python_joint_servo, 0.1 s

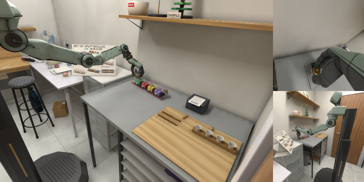R joints 11 59 42 -30 -79 54, 848 -235 74, 0 0 -100, 42 -91 0, 37, tips 20 28 149, 31 85 150, 8 84 150, -13 48 77. Torso joints 594. Base. Camera -188 -947 594, 72 50 -48, 58 -81 3
arm.servo_j([0.187, 1.034, 0.736, -0.520, -1.381, 0.945])
arm.gripper.move(0.037)
arm.move_thumb(0.020, 0.028, 0.149)
arm.move_index(0.031, 0.085, 0.150)
arm.move_middle(0.008, 0.084, 0.150)
arm.move_ring(-0.013, 0.048, 0.077)
torso.move(0.594)
base.move(0.000, 0.000, 0.000)

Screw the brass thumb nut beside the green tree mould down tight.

arm.gripper.move(0.036)
arm.move_index(0.031, 0.083, 0.150)
arm.move_ring(-0.013, 0.048, 0.080)
base.move(0.000, 0.000, 0.001)
